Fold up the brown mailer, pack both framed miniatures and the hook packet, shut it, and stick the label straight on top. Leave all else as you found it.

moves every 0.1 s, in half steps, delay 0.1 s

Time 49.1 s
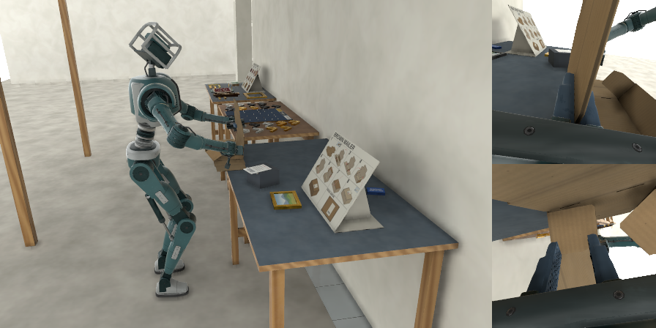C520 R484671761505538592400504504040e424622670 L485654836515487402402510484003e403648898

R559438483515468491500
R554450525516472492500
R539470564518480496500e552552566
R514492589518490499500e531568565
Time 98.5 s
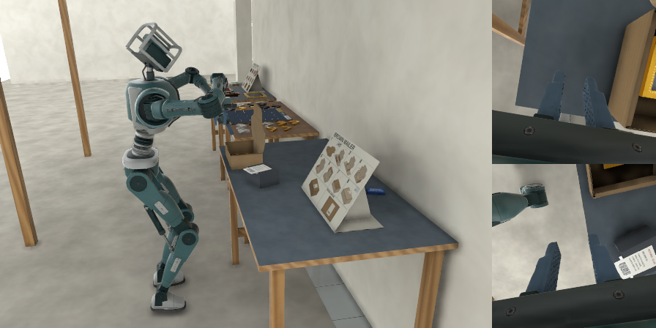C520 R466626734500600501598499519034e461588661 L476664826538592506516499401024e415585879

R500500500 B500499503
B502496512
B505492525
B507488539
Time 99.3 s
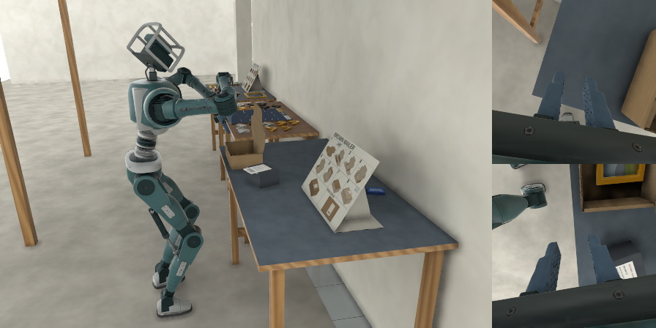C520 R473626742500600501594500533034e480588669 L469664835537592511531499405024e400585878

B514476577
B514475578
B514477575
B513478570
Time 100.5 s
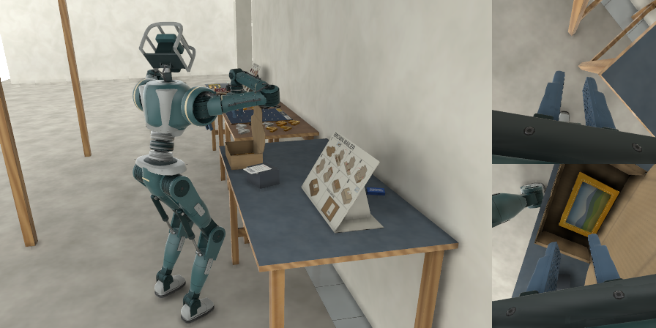C520 R486626773500600501569500573034e525588711 L441664854528592527571499430024e360585861

hold
R500500500
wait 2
R523466487510506490540
R547434473518512481540
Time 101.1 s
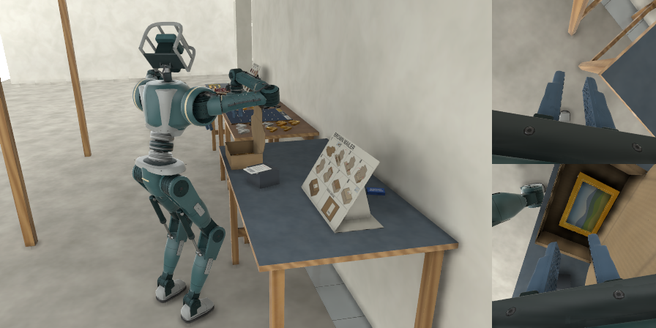C520 R488624772502600503570496572040e525587709 L441664854527592527571499430024e360585861

R561418461519512479539e493454421
R566424458515510484500e487458419
R577440454512510484500
R586462448510512485500
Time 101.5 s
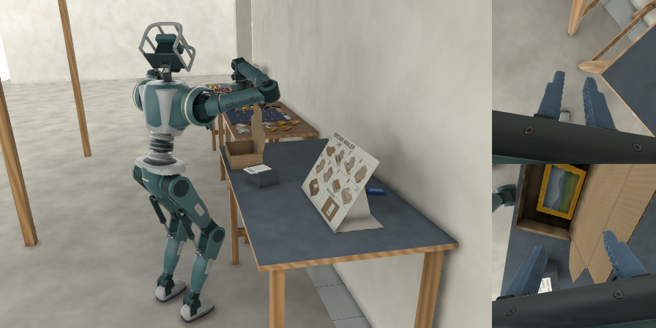C520 R500609764515598513573480565072e524581696 L441664854528592527571499430024e360585861

R592488445510514485500
R593510443510514485500
R593528443508512483500
R589538445507512485500
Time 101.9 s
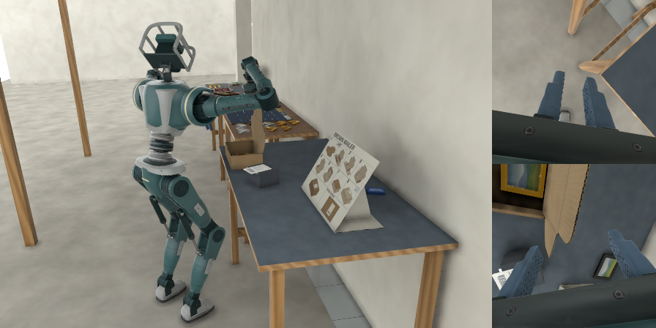C520 R519608752527594518576467556079e521585678 L441664854528592527571499430024e360585861

R585548447505512487500
R581554449505510487500
R580556446507510485500
R576554442507512485500
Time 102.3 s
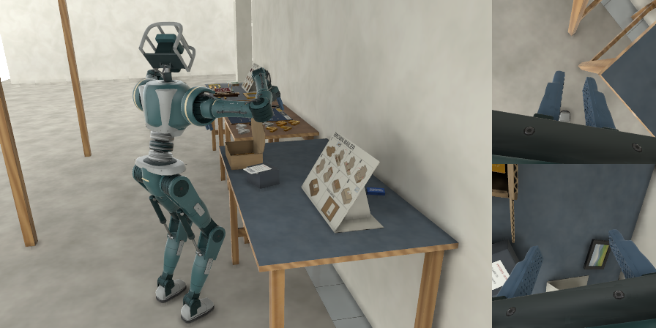C520 R539620739540590520577456547079e511595657 L441664854528592527571499430024e360585861

R572552440508514483500
R569552435509514482500
R565550426508514481500
R559546422509514479500e435510444 Le500498500
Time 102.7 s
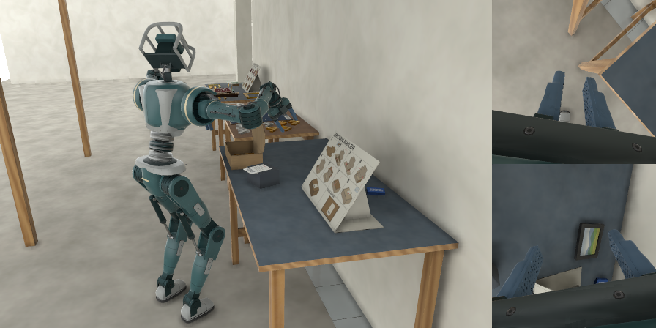C520 R553630726551584520575445538079e502597647 L441664854528592527571499430024e360585861

R549542414510514477500
R543536406511516476500
R534530402511518473500
R532528401513518470500e415510459 Le500498500
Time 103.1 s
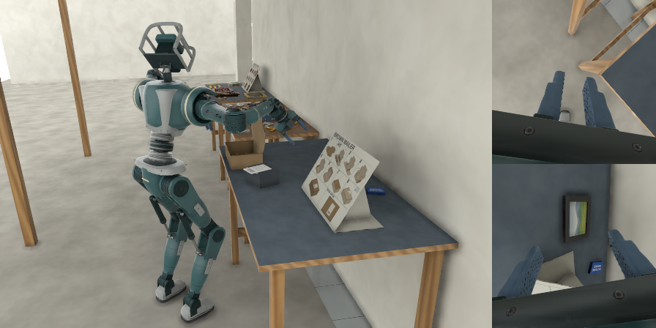C520 R564639704569570518566429524079e482598634 L441664854528592527571499430024e360585861

R541532412516518464500e431526471 Le500496500
R549536427517520462500e454542484
R534526460511512476500
hold
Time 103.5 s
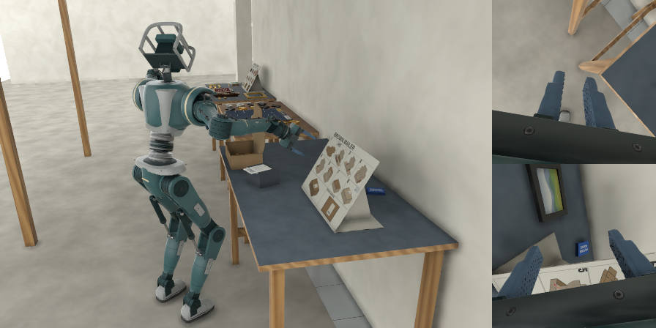C520 R571645689584552514551415510079e473603630 L441664854528592527571499430024e360584860

hold
R500498500
R504502498
R522512497
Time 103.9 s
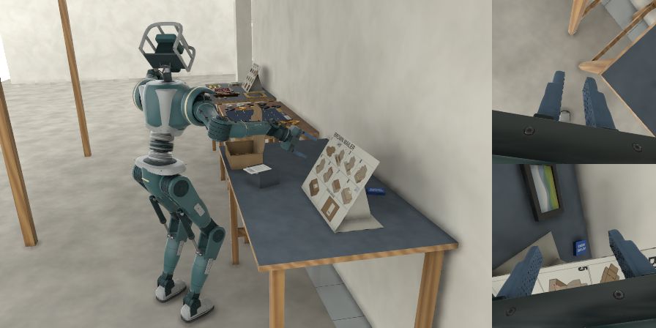C520 R572646689585550514550414509079e472605630 L441664854527592527571499430024e360584860

R541522496
R552528495501502498500
R553530491
R545524482
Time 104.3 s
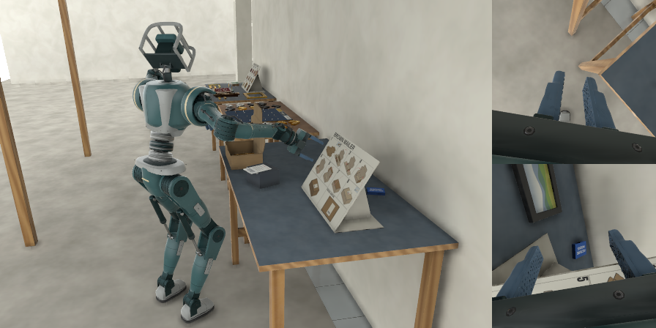C520 R581650688586550514549413508079e477605632 L441664854527592527571499430024e360584860

R536518470
R523510464
R512504461
R509500449e483496492
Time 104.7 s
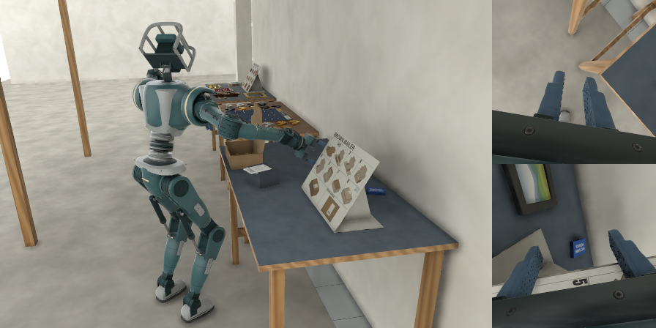C520 R587654682586550514549413508079e481604633 L441664854527592527571499430024e360584860

R510500435e483490492
R511500427e482482491
R511500427e489478494
R513502429e495474496
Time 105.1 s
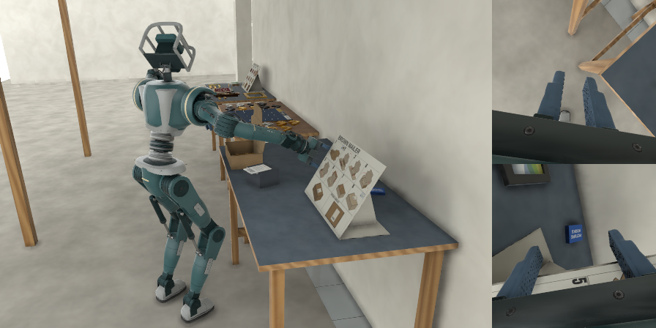C520 R589653666586550514549413508079e477600631 L441664854528592527571499430024e360584860

R513502429499502502500e502466501 Le500498500
R513502429e508462503 Le497506500
R513500429e514458508
R512500426
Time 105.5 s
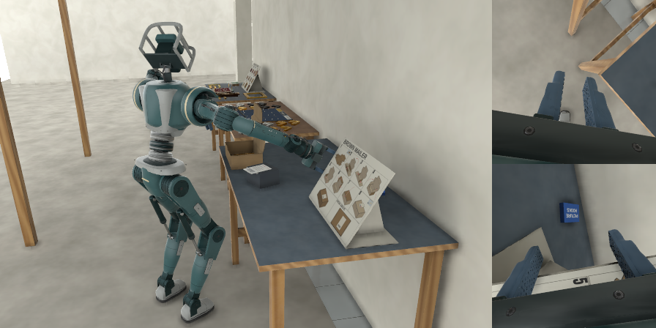C520 R592653651586550513549413508079e479592632 L441664854528592527571499430024e360585861

R510502432
R507502449
R505502471
hold
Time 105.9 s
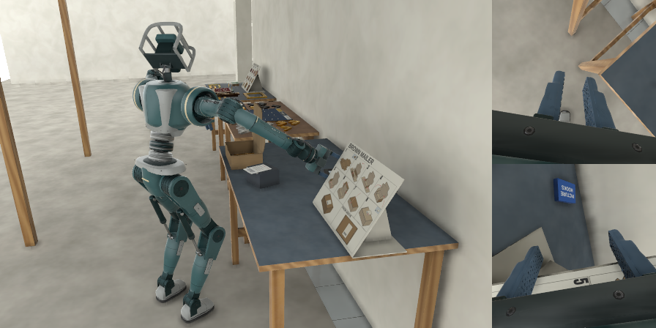C520 R594654640586550513549413508079e482587634 L441664854528592527571499430024e360585861

R501500496
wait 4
R500498497
hold
hold
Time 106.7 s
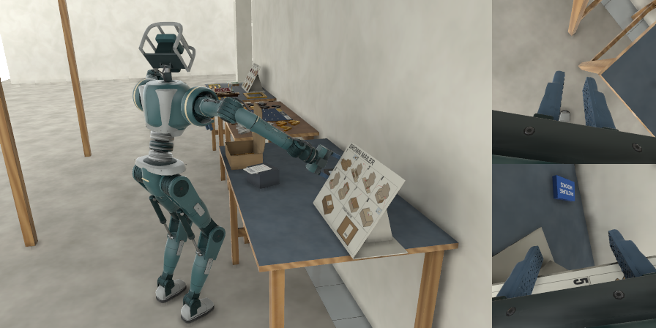C520 R594653640586550513549413508079e482587634 L441664854527592527571499430024e360585861

hold
R470484522
R439468546502500501500
R422460558501500506500
R431466563496502512500e447466489
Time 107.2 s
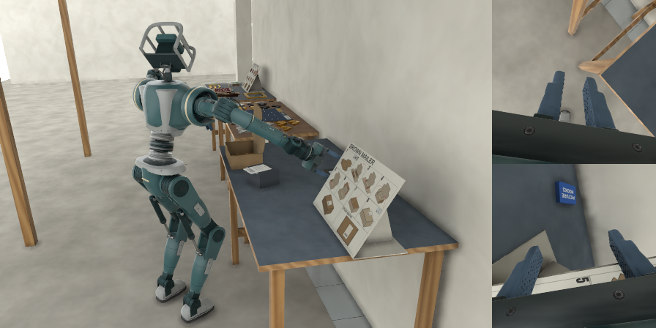C520 R588650644586550513550414508079e475586631 L441664854527592527571499430024e360585861

R460486578493504522500e497460508
R490502594491508531500e547464524
R514518602489510537500e581478536
R524524600486510537500e596508542
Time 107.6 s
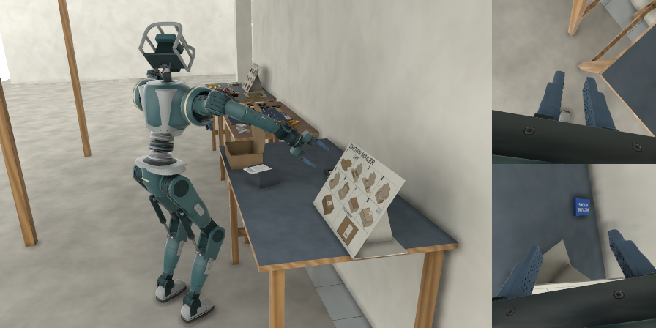C520 R579646660578562507562422509079e473579632 L441664854528592527571499430024e360585861

R530524597486510537500e602542544
R530522595485512539500
R530520595485512539500
R529524593485514539500
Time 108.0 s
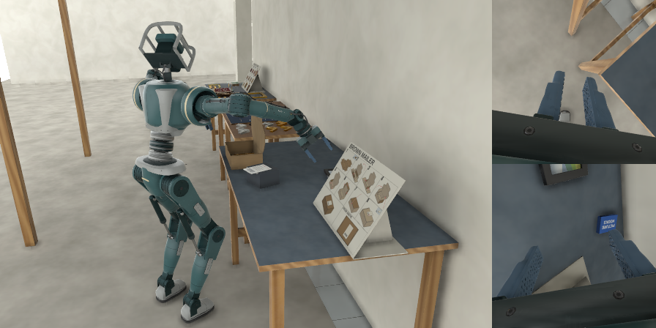C520 R586651683554584494584447509079e500591646 L441664854527592527571499430024e360585861

R531522593486514535500
R531530590485512532500
R529552571486510527500
R526570548487508523500
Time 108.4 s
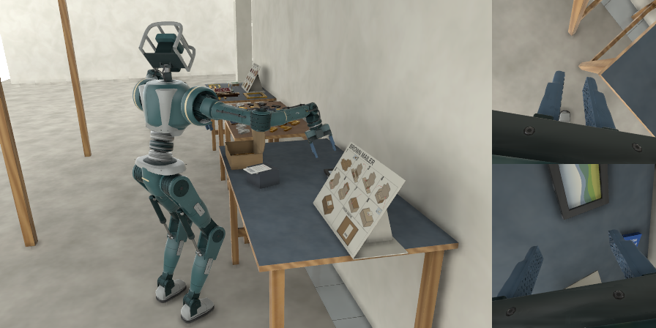C520 R592658703529594482596471505079e518609670 L441664854527592527571499430024e360585861

R516552522491506511500
R508520506496502502500
hold
hold
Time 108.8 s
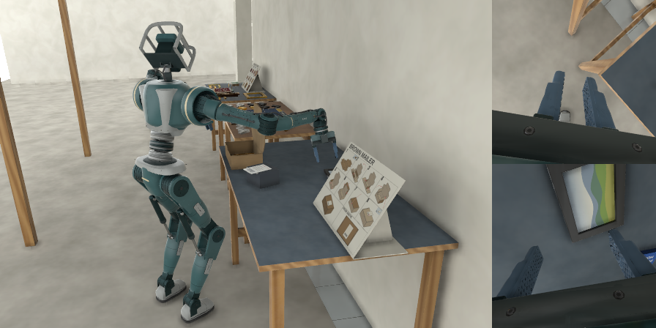C520 R595666707520595476598480503079e521613679 L441664854528592527571499430024e360585861

R505530504500500500460
R511560506500498500460
R511576506500498500460
R508570503500498500468
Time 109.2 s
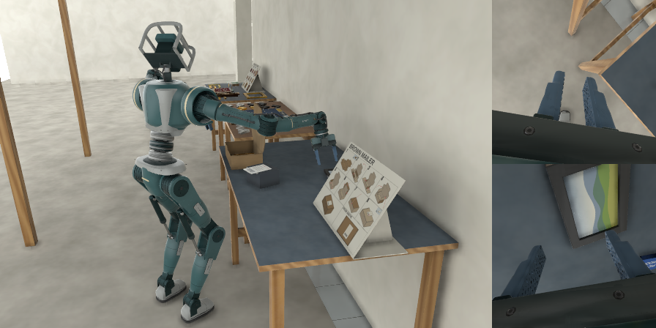C520 R596672707520595477598480504068e521616681 L441664854528592527571499430024e360585861

R503556502
R502538501
R500522500
hold
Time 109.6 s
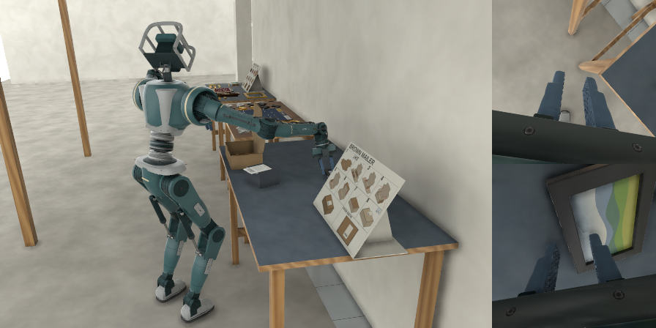C520 R597685708520595477598480504036e521621685 L441664854527592527571499430024e360585861

hold
hold
R500500500500500500464
hold
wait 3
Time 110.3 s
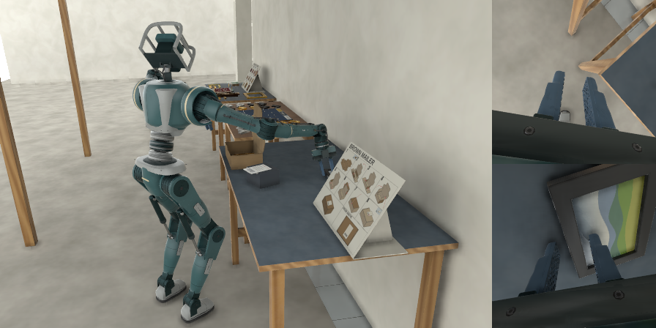C520 R597686708521595477598480505031e521621685 L441664854527592527571499430024e360585861

hold
hold
hold
hold
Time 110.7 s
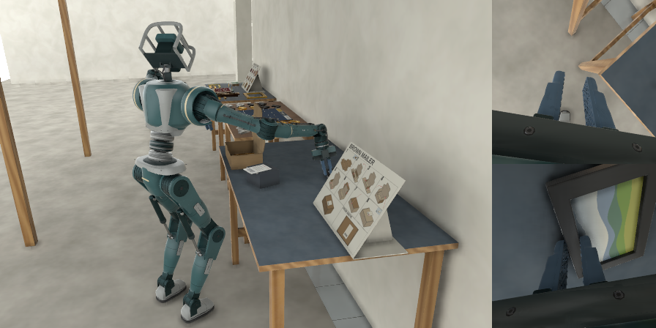C520 R597686708521595477598480505016e521621685 L441664854527592527571499430024e360585861

hold
R500480500 L500466500
R500456500 L500430500
R497424500504496498500 L500414500
R486406502506490499500 L500422500
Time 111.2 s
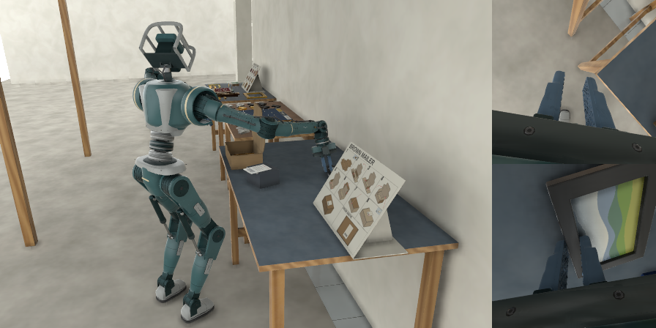C520 R596677708521595478598480505016e521618682 L441652853528592527571499430024e357580859

R462406500509486502500 L500450500
R436422504512482504500
R416440503513476505500
R405452505516474505500
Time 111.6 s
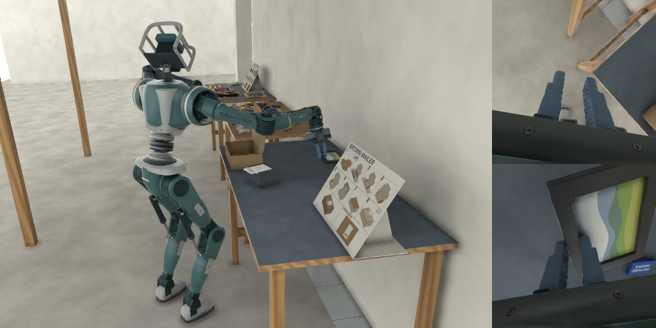C520 R587662709522597486597480515016e518611671 L441646853528592527571499429024e355578859

R399456505518472504500
R397458506519470502500
R397456506519470502500e438426426
R397456506519470502500e434432438
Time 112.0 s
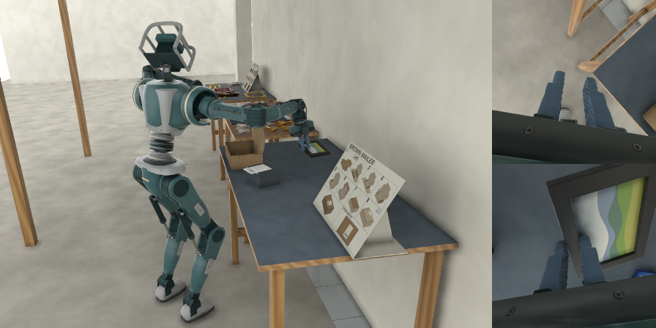C520 R564651710523597505591477535016e504594649 L441646853528592527571499429024e355579859

R401458506521470499500
R409462505520470498500
R442476503514480498500
hold
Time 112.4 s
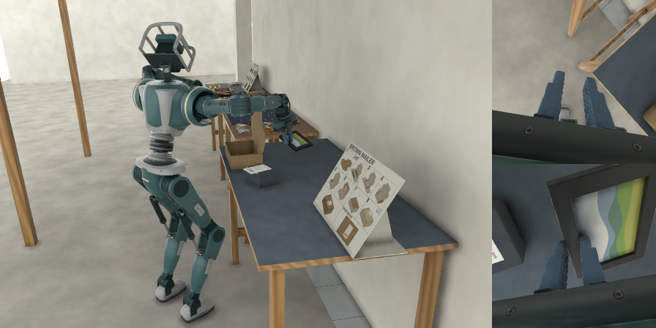C520 R546643711522595521582470548016e490583640 L441646853528592527571499429024e355579859

R499500502 L502500501
R502500501
hold
hold
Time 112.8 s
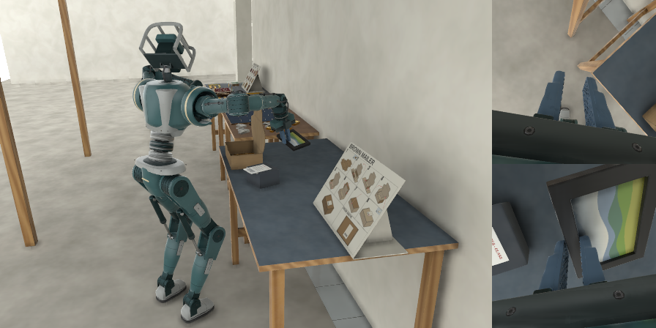C520 R546643711522595522582470549016e490583639 L441646853528592527571499429024e355579859

hold
L499498502
hold
hold
hold
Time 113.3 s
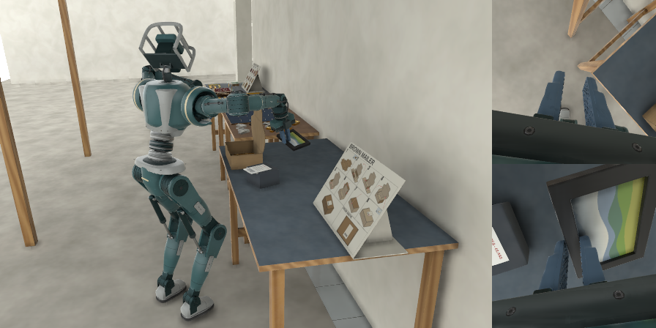C520 R546643711522595522582470549016e490583639 L441646854528592527571499429024e355579859

B499499497
B495496490
B489492479
B483488468
B477484458
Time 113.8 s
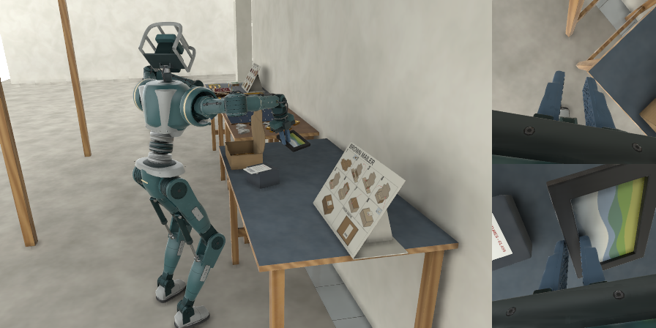C520 R544643702522595521584470545016e484583630 L445646848529592525568499427024e361579856

B472481449
B468478440
B464475433
B461473427
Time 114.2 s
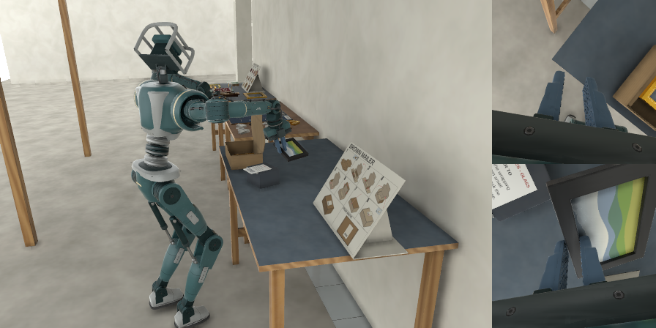C520 R536643670525595518589470533016e468583609 L457646829532592521557499418024e374579849

B458472423
B456472420
B455471418
L498500499 B456472419
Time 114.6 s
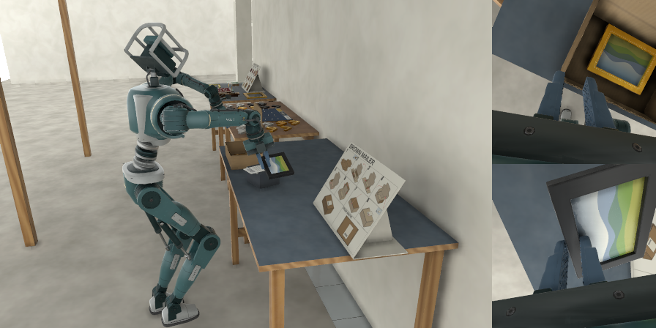C520 R509643615529595511595470510016e423583569 L473646788536592513535499406024e400579825

B458472421
B460473425
B463475430
B466477437
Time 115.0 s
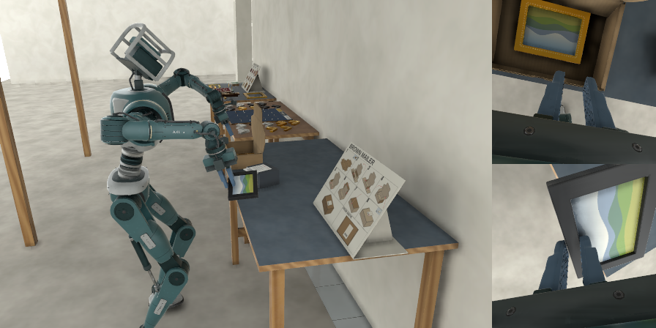C520 R478643576531595505595470490016e390583552 L478646753538592505515499401024e412579808

B470480444
B475483453
B481486463
B486489474
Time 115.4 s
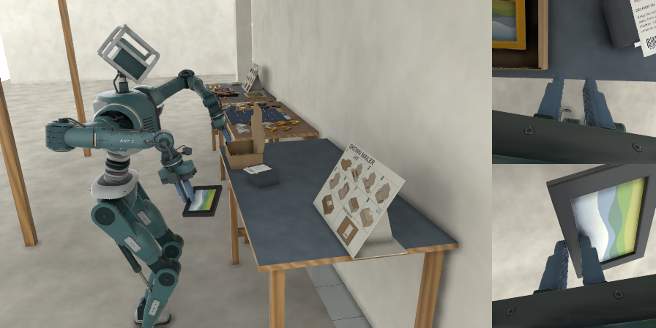C520 R444643548531595499591470473016e351583540 L476646722538592498497499400024e422579787

B492494485
B498498493
B505500492
B512499483
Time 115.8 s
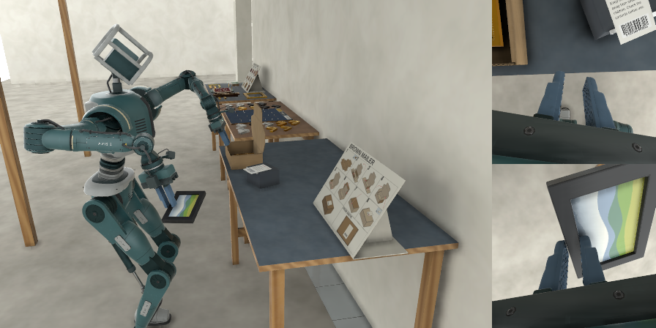C520 R436643543531595498590470469016e345583538 L475646715538592497493499400024e423579783

B519498471
B525496460
B531495450
B537494441
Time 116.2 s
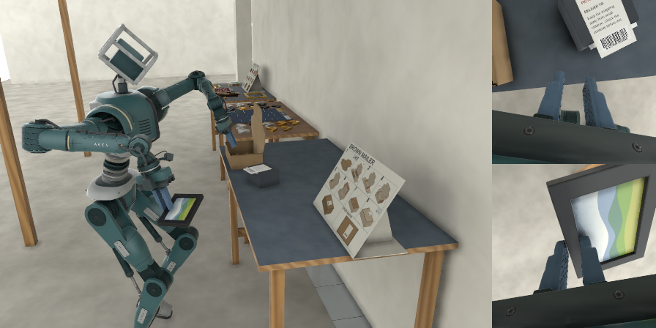C520 R433643536531595496588470463016e342583539 L485646705538592494485499401024e439579777

B541494435
B545493429
B547492424
B550491420
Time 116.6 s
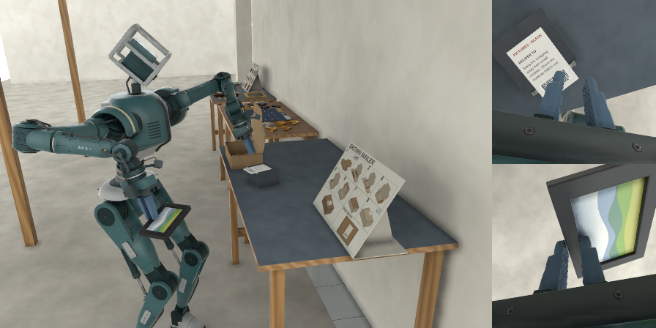C520 R424643520529595490579470447016e335583540 L507646676536592487467499406024e474579756

B551491419
B552491418
B550491419
B548492423
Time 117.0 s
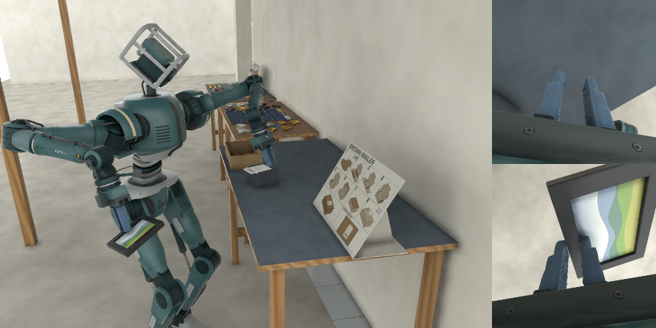C520 R405643500525595483562470428016e323583544 L527646629531592478443499418024e520579709

B546492426
B543493432
B538494440
B533495447
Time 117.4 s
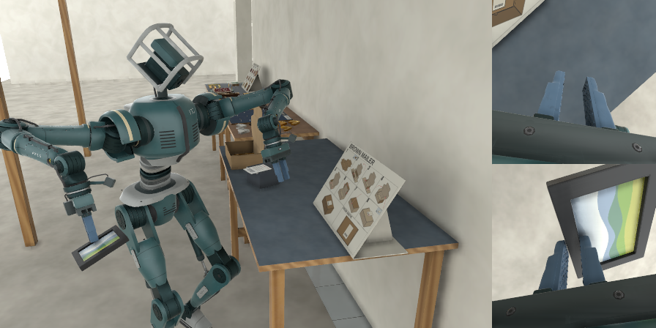C520 R389643490522595478548470417016e318583547 L533646594526592472429499430024e538579679

B526496457
B521497467
B514499478
B507500488
